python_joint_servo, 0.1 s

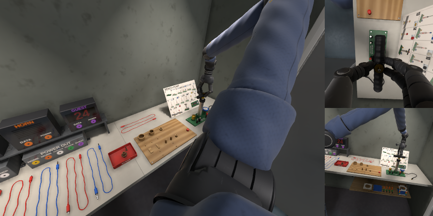R joints 10 129 -59 87 -45 39 102, 285 -1030 249, 0 -1 -100, 93 -37 1, 22, tips 0 -23 176, 15 22 178, -15 23 177. Torso joints 655. Base. Head -57 33. Camera 99 -84 701, 45 -70 -55, -84 -54 0
arm.servo_j([0.177, 2.247, -1.021, 1.527, -0.791, 0.682, 1.773])
arm.gripper.move(0.022)
arm.move_thumb(0.000, -0.023, 0.176)
arm.move_index(0.015, 0.022, 0.178)
arm.move_middle(-0.015, 0.023, 0.177)
torso.move(0.655)
base.move(0.000, 0.000, 0.000)
head.move(-1.001, 0.579)

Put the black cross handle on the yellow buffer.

arm.servo_j([0.177, 2.246, -1.022, 1.525, -0.790, 0.683, 1.772])
arm.gripper.move(0.008)
arm.move_thumb(0.000, -0.014, 0.174)
arm.move_index(0.015, 0.015, 0.176)
arm.move_middle(-0.015, 0.017, 0.175)
